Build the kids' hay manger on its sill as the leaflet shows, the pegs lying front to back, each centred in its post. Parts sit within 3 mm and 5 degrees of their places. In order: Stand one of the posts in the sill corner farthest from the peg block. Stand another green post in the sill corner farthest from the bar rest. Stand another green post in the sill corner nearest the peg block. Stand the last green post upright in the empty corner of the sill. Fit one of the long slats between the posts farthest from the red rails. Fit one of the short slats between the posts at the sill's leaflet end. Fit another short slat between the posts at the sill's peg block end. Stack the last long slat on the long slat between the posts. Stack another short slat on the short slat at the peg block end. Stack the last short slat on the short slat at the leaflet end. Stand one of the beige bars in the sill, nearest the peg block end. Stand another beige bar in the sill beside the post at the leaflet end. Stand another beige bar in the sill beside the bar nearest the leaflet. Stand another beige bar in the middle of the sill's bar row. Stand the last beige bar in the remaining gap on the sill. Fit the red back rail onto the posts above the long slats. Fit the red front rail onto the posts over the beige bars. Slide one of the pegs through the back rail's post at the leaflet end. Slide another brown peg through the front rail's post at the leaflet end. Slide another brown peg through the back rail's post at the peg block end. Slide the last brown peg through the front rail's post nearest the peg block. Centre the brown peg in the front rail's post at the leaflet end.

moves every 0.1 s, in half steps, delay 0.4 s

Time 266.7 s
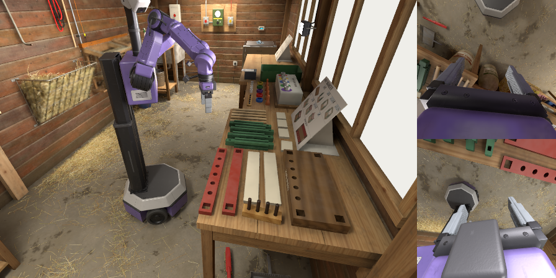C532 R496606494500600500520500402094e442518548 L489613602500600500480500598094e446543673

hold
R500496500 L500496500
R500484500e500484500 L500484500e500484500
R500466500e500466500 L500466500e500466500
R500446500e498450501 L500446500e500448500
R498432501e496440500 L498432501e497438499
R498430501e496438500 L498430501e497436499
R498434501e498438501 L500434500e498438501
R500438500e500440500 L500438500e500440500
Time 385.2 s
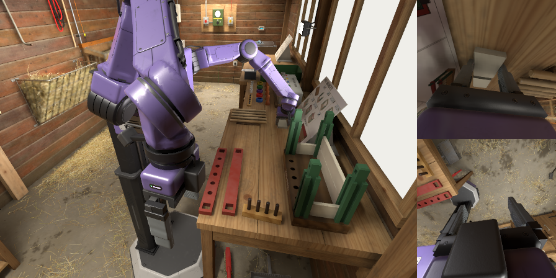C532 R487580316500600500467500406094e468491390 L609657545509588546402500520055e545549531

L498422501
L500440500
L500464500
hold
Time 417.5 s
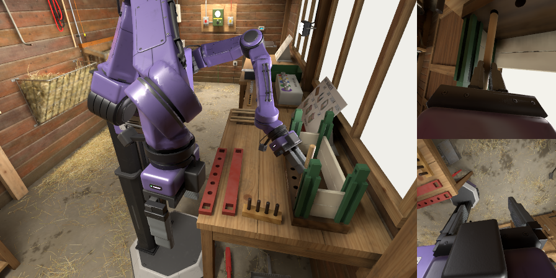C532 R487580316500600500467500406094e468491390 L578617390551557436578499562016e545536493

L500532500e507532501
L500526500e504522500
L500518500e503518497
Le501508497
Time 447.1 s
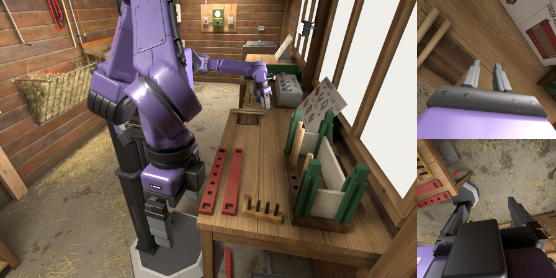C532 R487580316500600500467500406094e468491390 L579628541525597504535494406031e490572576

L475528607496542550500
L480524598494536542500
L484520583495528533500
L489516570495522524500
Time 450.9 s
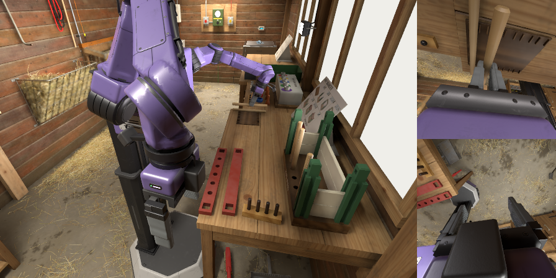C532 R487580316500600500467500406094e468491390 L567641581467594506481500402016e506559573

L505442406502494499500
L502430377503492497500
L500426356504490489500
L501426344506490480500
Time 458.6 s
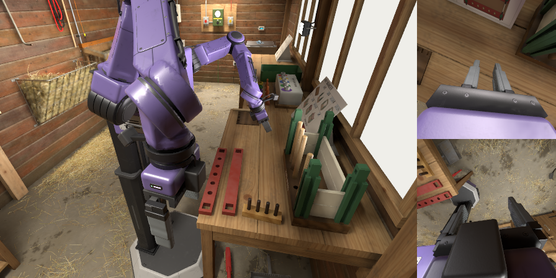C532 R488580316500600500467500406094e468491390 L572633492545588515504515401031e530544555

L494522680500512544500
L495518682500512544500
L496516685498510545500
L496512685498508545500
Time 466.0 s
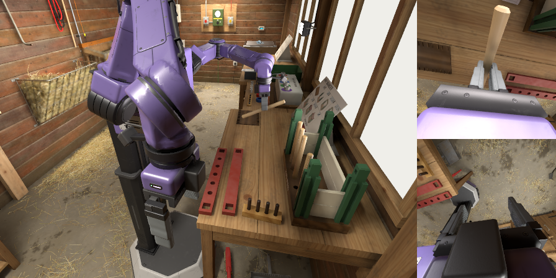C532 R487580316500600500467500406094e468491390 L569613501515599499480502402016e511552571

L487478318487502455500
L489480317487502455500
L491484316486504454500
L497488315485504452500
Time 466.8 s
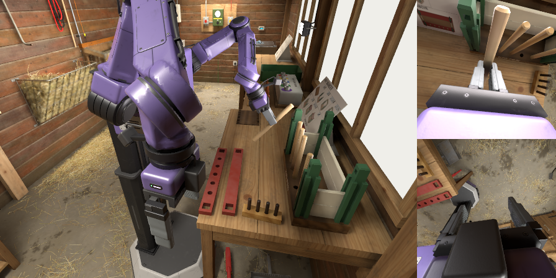C532 R488580316500600500467500406094e468491391 L566604448557581490480501402016e537526534

L546538362488502448500
L555546391489502455500
L558550422490502463500
L555548452492502471500
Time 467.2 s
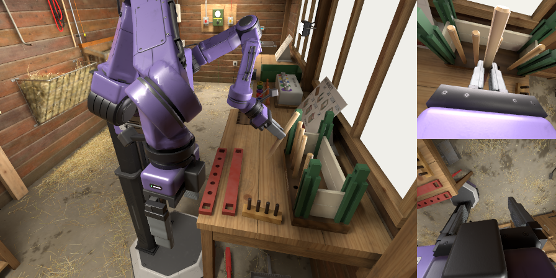C532 R487580316500600500467500406094e468491391 L568605422577562485480501402016e542524503

L550544474495502478500
L536532487
hold
hold
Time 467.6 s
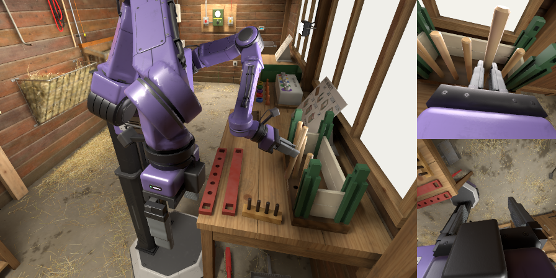C532 R487580316500600500467500406094e468491391 L578612405590540482480500402016e540535477

hold
hold
hold
hold
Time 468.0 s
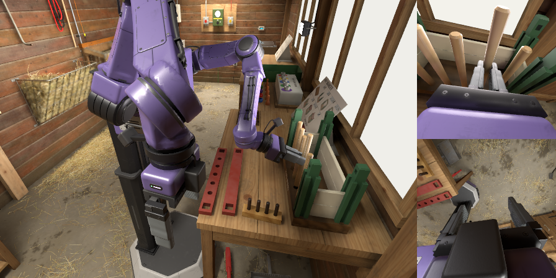C532 R488580316500600500467500406094e468491390 L582616403592535481480500402016e539539474

hold
hold
L499500503
hold
hold
L500500500
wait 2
L500502500499500498500
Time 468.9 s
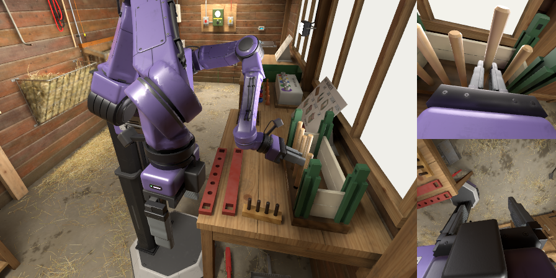C532 R487580316500600500467500406094e468491390 L582616403592535481480500402016e540539474

L498504501
L498510501
L498514501
L500518500
L500520500
L500524500
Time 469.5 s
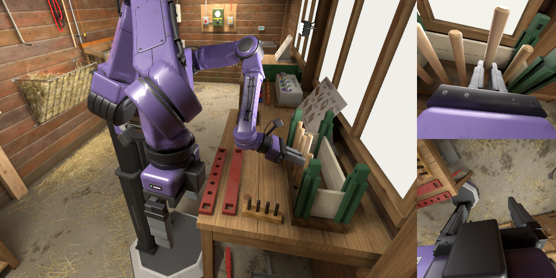C532 R487580316500600500467500406094e468491390 L582617403592534481480500402016e539540474

L498526501
L500530500
L500530500
L500526500
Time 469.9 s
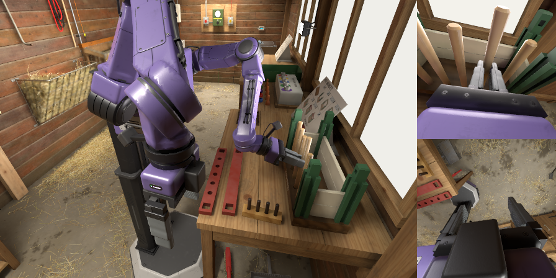C532 R487580316500600500467500406094e468491390 L582619403592534481480500402016e539541473

L500518500
hold
hold
hold
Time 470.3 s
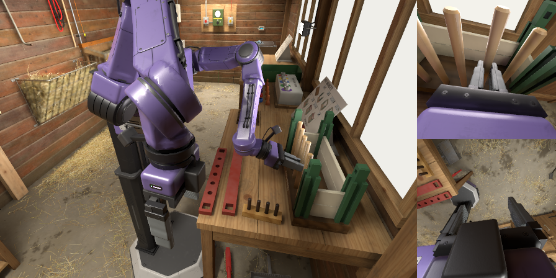C532 R488580316500600500467500406094e468491390 L582624403592534481480500402016e539545471

hold
L501502502500500500515
hold
hold
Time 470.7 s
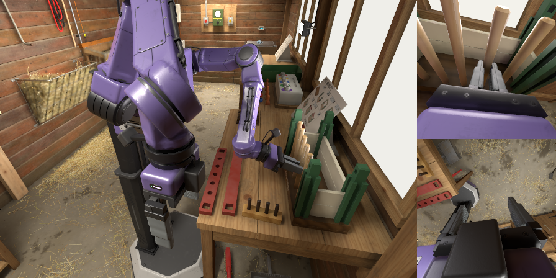C532 R487580316500600500467500406094e468491390 L582626403592534481480500402016e539546471

L500500500
L494498501
L488494503
L476490504
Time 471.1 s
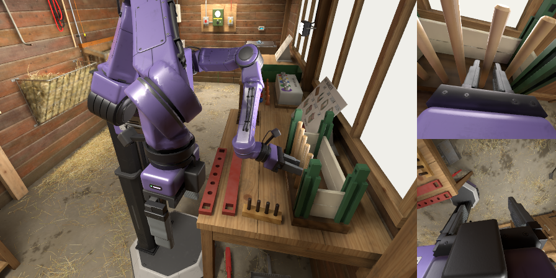C532 R487580316500600500467500406094e468491390 L582626403592534481480500402031e539546471

L466486508
L452478510
L434466514
L436462513
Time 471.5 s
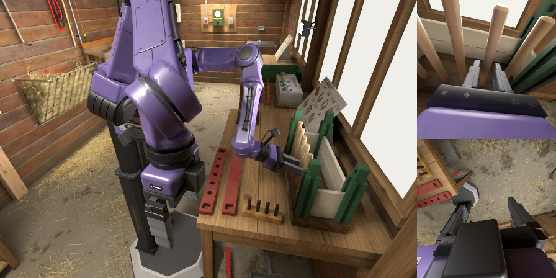C532 R487580316500600500467500406094e468491390 L580625404592534481480500402031e539546471

L452472510
hold
hold
hold
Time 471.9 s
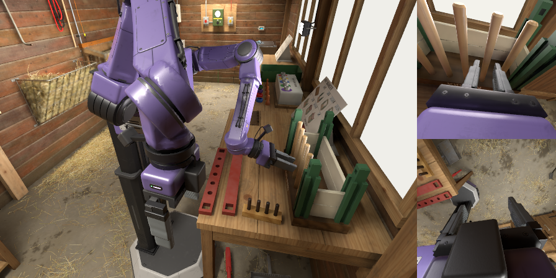C532 R488580316500600500467500406094e468491390 L572621405592534481479500402031e538541470

hold
hold
hold
hold
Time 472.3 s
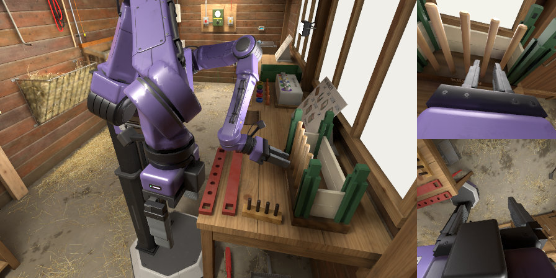C532 R487580316500600500467500406094e468491390 L569619406592534481480500402031e537539470

B500500495
B500500482
B500500464
R495500498 L498498496 B500500447
B500500436
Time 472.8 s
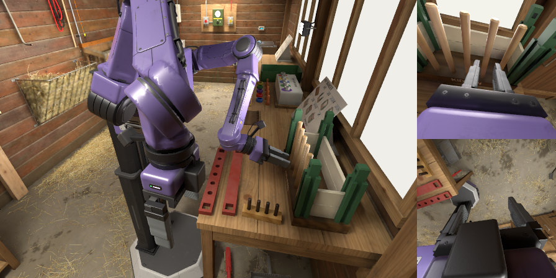C532 R487580316500600500467500406094e468491390 L569619406592534481480500402031e537539470

L496498495 B500500430
R496500500 B500500430
B500500435
B500500446
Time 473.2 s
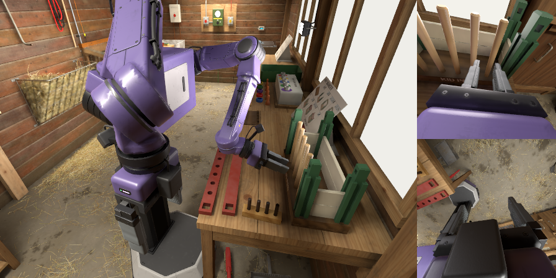C532 R472580312500600500456500410094e459491387 L563619392589534471469500405031e538539457

B500500461
R503500501 B500500480
R504500500 L503500503
R507498501 L506500504
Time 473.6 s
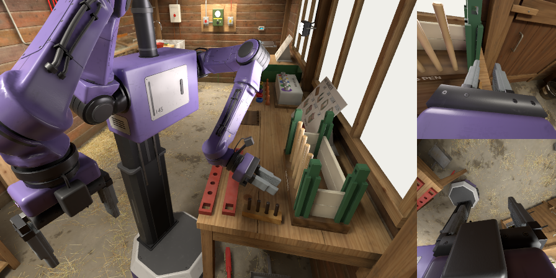C532 R446580308500600500442500419094e449491385 L550619371583534456453500412031e537539442

hold
hold
hold
hold
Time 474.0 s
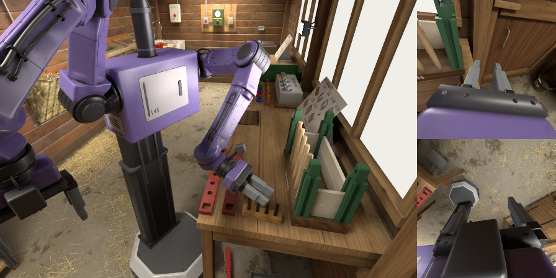C532 R435580308500600500436500423094e444491384 L543619363580534450447500415031e536539435

hold
hold
L497506523514504502500
L490514548529510507526
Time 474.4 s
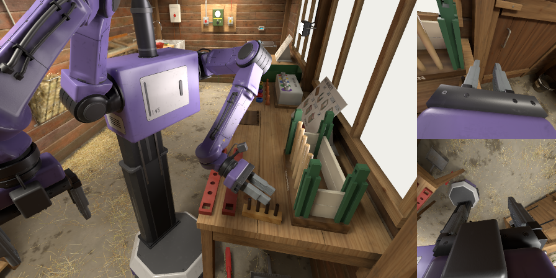C532 R436580308500600500436500423094e444491384 L544619364580534450447500415031e536539435

L484524573549516511500
L479530590561522515500
L475538596569530518500
L472540600572536521500
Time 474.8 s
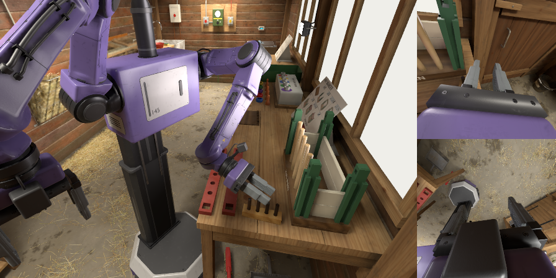C532 R436580308500600500436500423094e444491384 L544619364579534450447501416031e537538435

L468544601573542522500
L467544600572546525500
L466544600571548528500
L466544600568552529500
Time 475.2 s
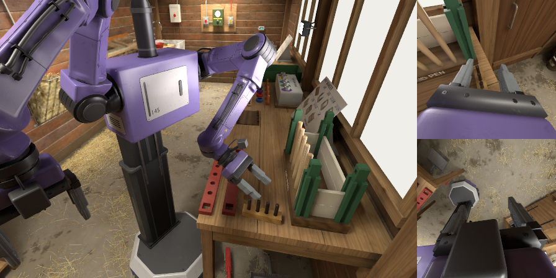C532 R436580308500600500436500423094e444491384 L541624378570556455436523427057e544533445

L464544603563554534500
L465542605559556535500
L464540607554558539500
L467536609549558542500
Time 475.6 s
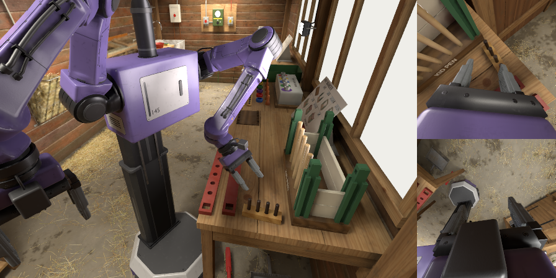C532 R436580308500600500436500423094e444491384 L536631393552578467418536456057e551529456

L469532603543552542500
L473526597535544539500
L479518586526530534500
L483512575519516529500e513502555
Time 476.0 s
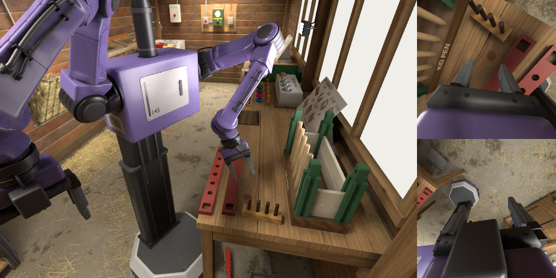C532 R436580308500600500436500423094e444491384 L532637407532592480405531489057e555529464

L488508553513506520500
hold
hold
hold
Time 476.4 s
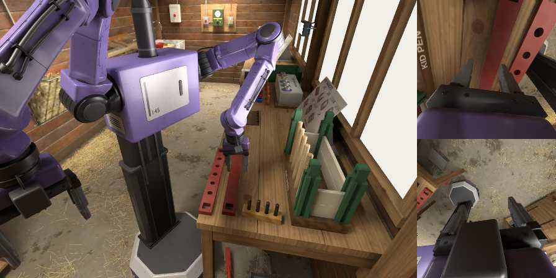C532 R436580308500600500436500423094e444491384 L527641424507600495402508519057e559529478

hold
hold
L501524502
L501548502
